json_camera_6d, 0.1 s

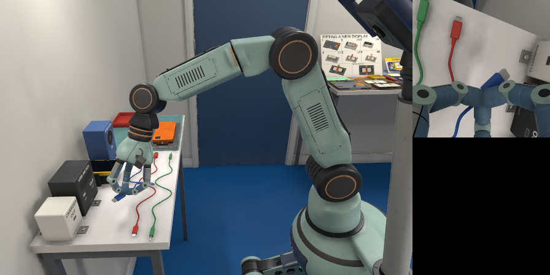R -210 145 694, -27 95 14, -95 -28 11, 0, tips 0 -5 133, 7 5 131, -6 5 134. Base. Camera 516, -2 -88 -47
{"arm": {"position": [-0.210, 0.145, 0.694], "rotation": [-0.146, 0.100, -0.984, -0.952, -0.284, 0.112], "gripper": 0.000, "thumb": [0.000, -0.005, 0.133], "index": [0.007, 0.005, 0.131], "middle": [-0.006, 0.005, 0.134]}, "base": [0.000, 0.000, 0.000]}

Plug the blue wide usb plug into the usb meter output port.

{"arm": {"position": [-0.209, 0.135, 0.710], "rotation": [-0.345, 0.058, -0.937, -0.873, -0.386, 0.297], "gripper": 0.023, "thumb": [0.000, 0.017, 0.111], "index": [-0.016, -0.010, 0.104], "middle": [0.022, -0.013, 0.099]}, "base": [0.000, 0.000, 0.000]}
